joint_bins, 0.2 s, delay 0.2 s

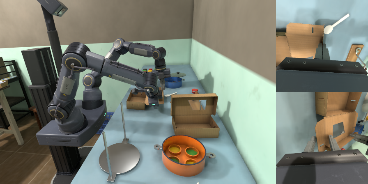R joints 1 35 6 84 19 57 -10, 543 -81 60, 8 63 -77, -8 78 63, 41. L joints -7 45 21 64 -36 78 -59, 588 99 81, 10 0 -99, 99 1 10, 0. Torso joints 353. Base. Camera 575 -883 457, -14 92 -38, 99 13 -6

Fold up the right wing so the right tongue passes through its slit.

106 126 114 124 104 131 153 79 128 128 128 128 128 128 128 0 128 128 128 128
